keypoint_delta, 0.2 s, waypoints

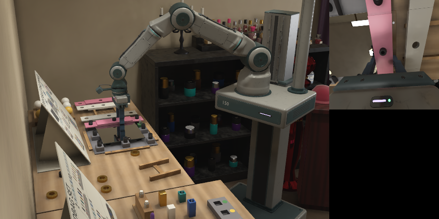R -199 723 1705, 0 100 0, -32 0 95, 49. Base. Camera 760, 0 37 93, 100 0 0

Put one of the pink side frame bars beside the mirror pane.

R500500500503500490496500510 B500500500
